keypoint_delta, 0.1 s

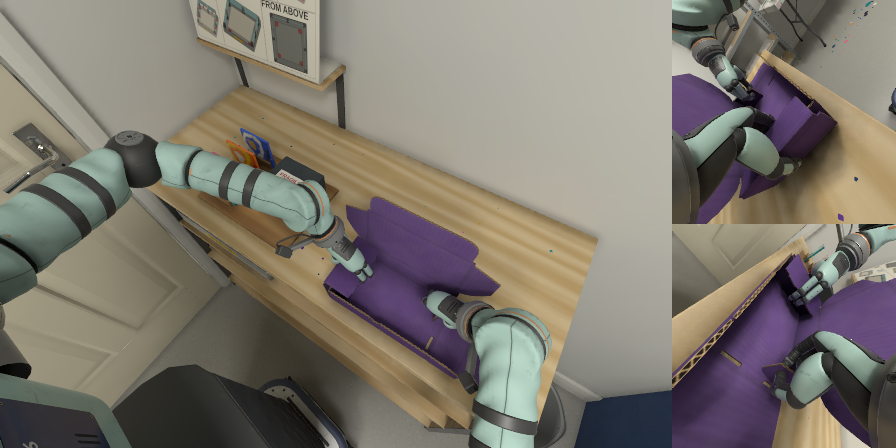R 165 621 185, 19 97 17, -67 0 74, 0, tips 15 32 90, 16 43 92, 6 37 53. L -6 617 276, 1 99 14, -83 -7 55, 27, tips 13 -22 104, 18 -65 104, 3 -59 103. Base. Camera 646, -5 84 54, 100 6 0

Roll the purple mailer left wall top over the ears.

R501506501499501498499501498t503519488i504483487m500500500 L494498504523503485497497502t504468486i499519497m500500500 B500500500
